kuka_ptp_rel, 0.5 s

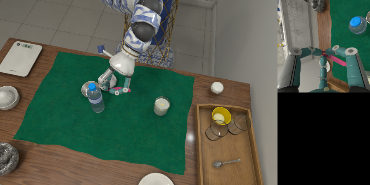R joints 23 27 -36 11 -56 -36 -120, 938 -22 324, 59 -38 -71, -51 51 -70, 12, tips 0 -14 132, 13 6 133, -13 6 133. Torso joints 432. Camera 1280 133 986, -47 -6 -88, -20 98 5

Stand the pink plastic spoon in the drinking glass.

PTP_REL {A1 -12.32, A2 -5.43, A3 0.39, A4 1.87, A5 -21.20, A6 4.27, A7 -8.68}
GRIP(0.0)
